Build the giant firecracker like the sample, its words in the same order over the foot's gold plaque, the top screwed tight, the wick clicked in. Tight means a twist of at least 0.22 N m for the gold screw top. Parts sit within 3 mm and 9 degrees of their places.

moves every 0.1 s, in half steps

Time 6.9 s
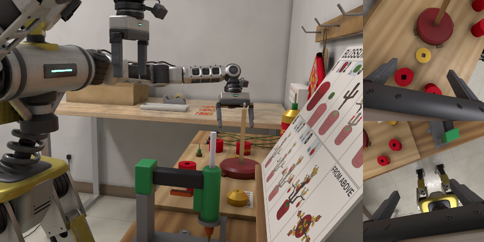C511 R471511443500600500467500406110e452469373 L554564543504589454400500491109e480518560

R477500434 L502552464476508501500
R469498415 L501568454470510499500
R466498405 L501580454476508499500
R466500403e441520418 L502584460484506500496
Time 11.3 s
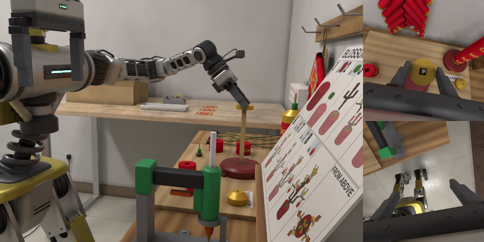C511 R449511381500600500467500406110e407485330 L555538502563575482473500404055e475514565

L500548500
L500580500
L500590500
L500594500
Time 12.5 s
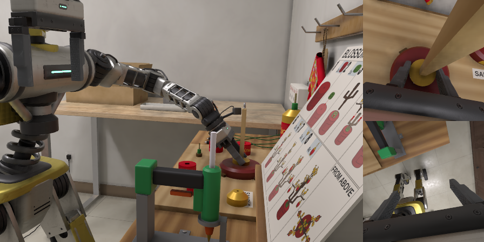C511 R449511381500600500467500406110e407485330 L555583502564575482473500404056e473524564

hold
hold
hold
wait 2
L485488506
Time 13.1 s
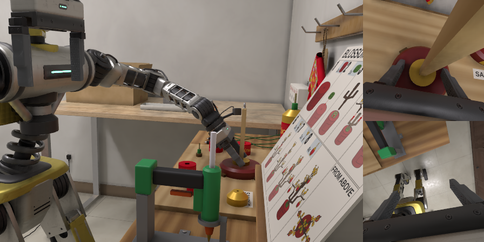C511 R449511381500600500467500406110e407485330 L555583502563575483474500404080e474525564

L467474508
L446458506500498500500
L430448499500492502500
L425446480500482502500
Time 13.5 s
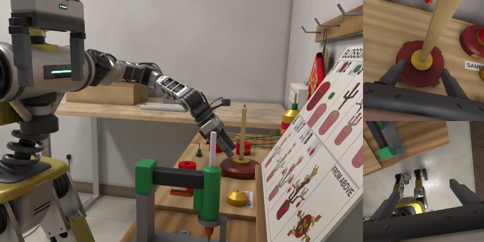C511 R449511381500600500467500406110e407485330 L546576503564575484475500403080e468518569

L429450459500474500500
L436458446500468500500
L440464444500464500500e565550447
L442472450500464500500
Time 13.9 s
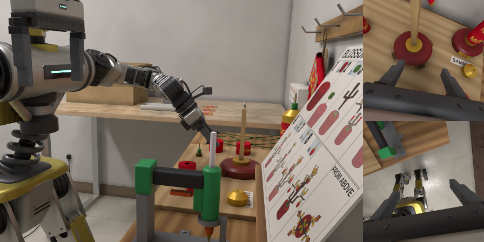C511 R449511381500600500467500406110e407485330 L529565493565576499499500400080e475524563

L445480460500464500500
L448494469500464500500
L451502477500466500500e557512428
L458510486500468502500e558456444
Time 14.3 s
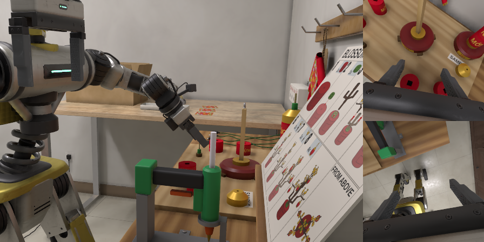C511 R449511381500600500467500406110e407485330 L518563486564576514523499403080e489532547

L467514495500470502500e552428456
L471524507500470500500e540430458
L469534515500468500500e528454463
L474536519500470502500e517478470
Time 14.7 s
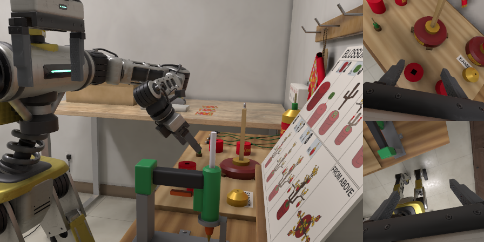C511 R449511381500600500467500406110e407485330 L510568486558575531548499412080e498519538

L482532516500476502500e510494481
L489522511500486500500e505500489
L494508505500494500500e502502496
Le500500498
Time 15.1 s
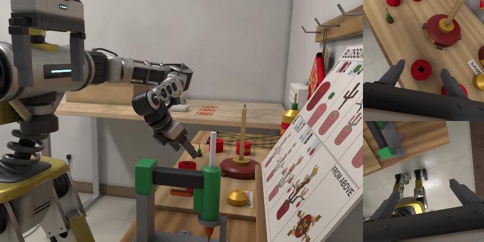C511 R449511381500600500467500406110e407485330 L507572489554575538558500419080e500518535

hold
hold
L507516505e498496504
L513534509500500500497e500490504
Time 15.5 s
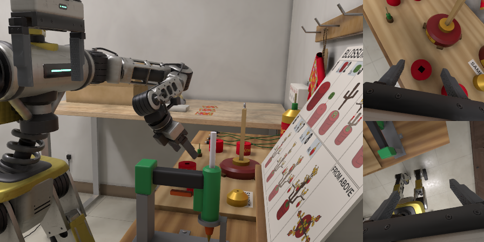C511 R449511381500600500467500406110e407485330 L507574489553575538558500419080e500517535

L513552509e500504500
L509562505e498524500
L504552502e500522496
L500536500
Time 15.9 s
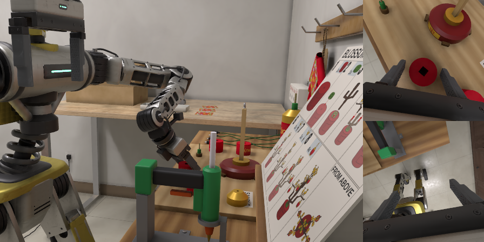C511 R449511381500600500467500406110e407485330 L510585490553575538558500419077e500520535

L500520500
L500510500
hold
hold
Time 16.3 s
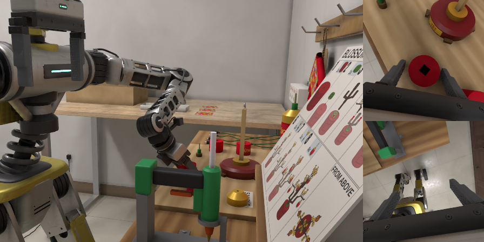C511 R449511381500600500467500406110e407485330 L510588491553575538558500419077e499522534

L500500500500500500475
hold
hold
hold
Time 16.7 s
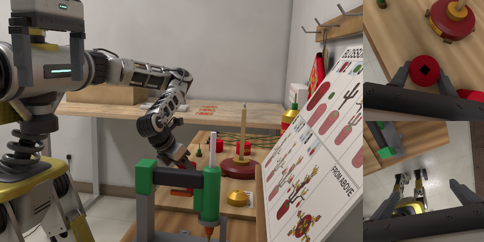C511 R449511381500600500467500406110e407485330 L510588491553575538558500419055e499522534

L500496500
L500480500500502500497
L502460500500504500497
L512442503500516500500
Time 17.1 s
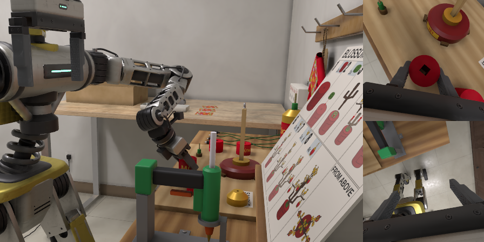C511 R449511381500600500467500406110e407485330 L510582490555575536556500417055e499520536

L525432505500528500500
L529434507500534500500e470450557
L531442507500536500500e462458560
L531446507500536500500e452466561
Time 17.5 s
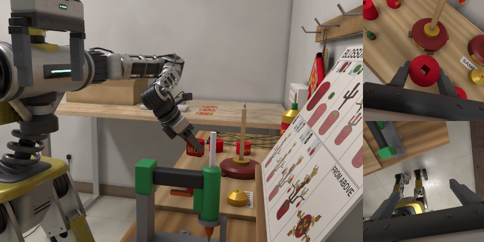C511 R449511381500600500467500406110e407485330 L516570492561576523535500407055e493510548

L531444507500536500500
L531444507500536500500
L531446507500536500500
L529446507502538500500
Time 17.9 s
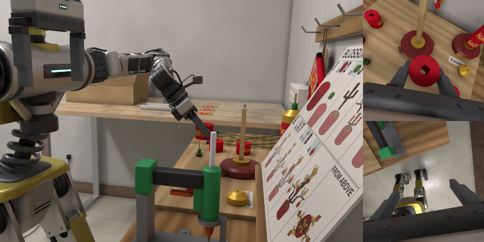C511 R449511381500600500467500406110e407485330 L523556494565576503505500400055e480506562

L529446507502538498500
L531444507500536498500
L531444507500536500500
L529446505500538500500
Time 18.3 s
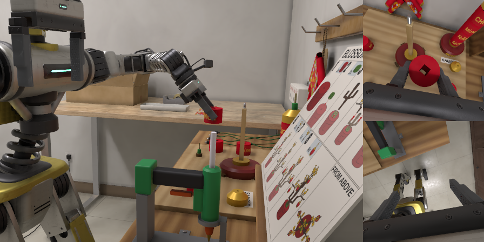C511 R449511381500600500467500406110e407485330 L530543495564576484477499403055e468506569

L529446505500538500500
L531448507502536500500
L529450507502536500500
L529456507500536500500
